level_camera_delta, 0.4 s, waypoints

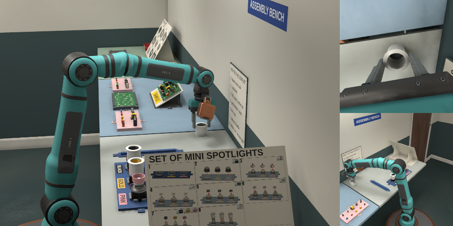R 135 808 2172, 0 100 0, 98 0 22, 59. Base. Camera 858, 0 33 95, 100 1 0

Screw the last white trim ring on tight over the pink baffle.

R492456482500492500494 B500500500
